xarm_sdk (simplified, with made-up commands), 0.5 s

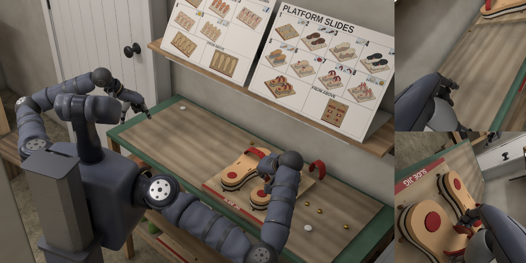R 384 -463 887, 41 -16 -90, 37 93 1, 50, tips 10 10 124, 22 74 125, 4 75 124, -10 43 56, -22 42 51. L 490 113 922, 0 0 -100, -64 77 0, 63, tips 15 6 124, 15 -100 125, 6 -43 74, -10 -41 66, -22 -39 60. Base. Camera -837 -717 1991, 74 32 -59, 39 -92 -1
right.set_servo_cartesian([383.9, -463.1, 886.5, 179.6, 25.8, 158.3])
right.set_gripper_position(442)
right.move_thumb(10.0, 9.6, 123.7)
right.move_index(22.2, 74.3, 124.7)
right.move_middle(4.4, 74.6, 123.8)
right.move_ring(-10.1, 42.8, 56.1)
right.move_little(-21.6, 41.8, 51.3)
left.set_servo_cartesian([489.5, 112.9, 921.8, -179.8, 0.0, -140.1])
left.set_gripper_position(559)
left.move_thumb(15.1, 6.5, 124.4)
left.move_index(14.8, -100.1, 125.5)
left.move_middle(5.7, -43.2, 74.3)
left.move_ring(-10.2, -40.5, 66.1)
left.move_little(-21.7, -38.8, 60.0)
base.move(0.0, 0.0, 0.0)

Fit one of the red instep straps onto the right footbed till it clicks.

right.set_servo_cartesian([385.1, -466.0, 889.7, 179.9, 24.4, 158.9])
right.set_gripper_position(313)
right.move_thumb(12.6, 20.4, 122.8)
right.move_index(22.8, 70.1, 124.0)
right.move_middle(5.0, 70.0, 123.3)
right.move_ring(-10.3, 42.9, 55.6)
right.move_little(-21.3, 41.3, 51.6)
left.set_servo_cartesian([492.0, 110.6, 921.4, -180.0, -0.1, -140.1])
left.set_gripper_position(560)
left.move_thumb(15.3, 6.5, 124.4)
left.move_index(14.9, -100.1, 125.6)
left.move_middle(6.2, -43.6, 73.7)
left.move_ring(-10.2, -40.6, 65.8)
left.move_little(-21.2, -38.8, 59.5)
base.move(0.1, 0.0, 0.0)
